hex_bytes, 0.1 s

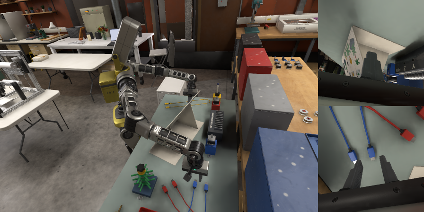R 95 757 466, 2 100 5, -95 0 33, 37. L 151 748 1052, -23 74 -63, 94 0 -34, 0. Base. Camera 1719, -6 57 82, 99 10 0

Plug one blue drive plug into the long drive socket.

800800800800800800A9D800800800800800800FFF800800800
